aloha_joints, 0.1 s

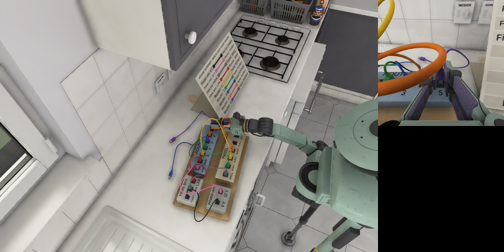R joints 106 60 -68 138 -123 56 21, 688 -228 96, 96 2 -27, 2 -100 0, 12. Torso joints 614. Base. Camera 456 606 1197, 25 -56 -79, -94 -34 -6
[1.856, 1.050, -1.185, 2.401, -2.142, 0.978, 0.375, 0.10, 0.614, 0.000, 0.000, 0.000]

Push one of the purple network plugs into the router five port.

[1.851, 1.055, -1.186, 2.399, -2.149, 0.978, 0.371, 0.00, 0.614, 0.000, 0.000, 0.000]
